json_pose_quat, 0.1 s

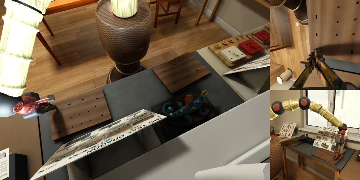R 334 -638 68, -38 9 -92, 90 -19 -39, 2. Camera 806 -441 694, -43 27 -86, 56 83 -2
{"arm": {"position": [0.334, -0.638, 0.068], "rotation": [0.157, -0.761, -0.618, 0.119], "gripper": 0.002}}

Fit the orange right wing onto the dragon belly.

{"arm": {"position": [0.335, -0.638, 0.085], "rotation": [0.155, -0.762, -0.618, 0.119], "gripper": 0.000}}
